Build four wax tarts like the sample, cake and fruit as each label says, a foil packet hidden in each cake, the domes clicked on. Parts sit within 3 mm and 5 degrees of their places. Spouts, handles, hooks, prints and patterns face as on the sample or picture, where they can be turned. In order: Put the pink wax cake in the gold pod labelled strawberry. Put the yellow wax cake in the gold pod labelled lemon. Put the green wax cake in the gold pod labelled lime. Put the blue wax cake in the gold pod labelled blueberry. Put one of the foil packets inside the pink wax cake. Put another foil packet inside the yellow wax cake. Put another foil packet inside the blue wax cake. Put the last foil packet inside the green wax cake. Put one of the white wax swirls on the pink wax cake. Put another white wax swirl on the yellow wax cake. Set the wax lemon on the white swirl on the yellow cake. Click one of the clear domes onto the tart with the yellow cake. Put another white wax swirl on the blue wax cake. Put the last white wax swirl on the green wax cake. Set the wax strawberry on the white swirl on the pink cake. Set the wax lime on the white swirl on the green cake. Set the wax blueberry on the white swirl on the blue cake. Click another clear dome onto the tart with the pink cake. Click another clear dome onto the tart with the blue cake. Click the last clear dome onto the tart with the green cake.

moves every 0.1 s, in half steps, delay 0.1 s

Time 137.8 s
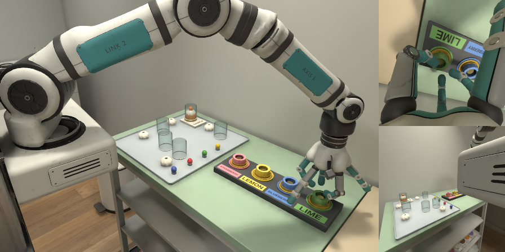C526 R591625406501600500481500598031t500477632i613464629m514519633r486519633l388464629e504509398

hold
R498496500
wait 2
Rt500497502i499500501m502503502r499502502l501500501
Rt500483511i493502506m510514511r491513511l507502506
Rt500463517i483505513m524533517r476533517l517505513
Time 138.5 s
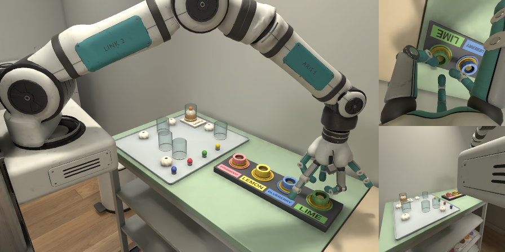C526 R591624406500600500481500598038t500473636i612464630m516522636r484522636l388464630e504508398

Rt500445512i476508515m531543513r469543513l524508515
Rt500453504i479507512m528539504r471539504l521507512
Rt500467497m519527497r480527497l514504507
Ri494502503m510514497l506502503
hold
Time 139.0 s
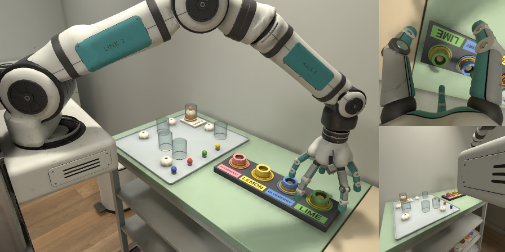C526 R591624406500600500481500598158t500412647i587472646m551570647r448571647l413472646e504508398

Rt500498500
hold
R492492504
R484480514
R470476532500502500500
